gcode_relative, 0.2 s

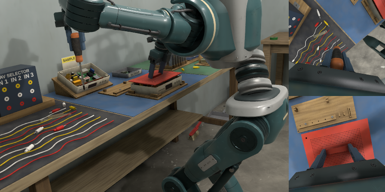R 356 -20 70, 34 -1 -94, 0 -100 1, 69. L 401 360 254, -2 1 -100, -86 -51 1, 29. Base. Camera -387 975 376, 60 -73 -31, -79 -61 -8

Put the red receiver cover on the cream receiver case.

T1 G91 G1 X-3.7 Y0.4 Z-7.0 A0.0 B0.4 C0.0 S62.3
T2 G91 G1 X0.0 Y0.0 Z0.0 A0.0 B0.0 C0.0 S0.0
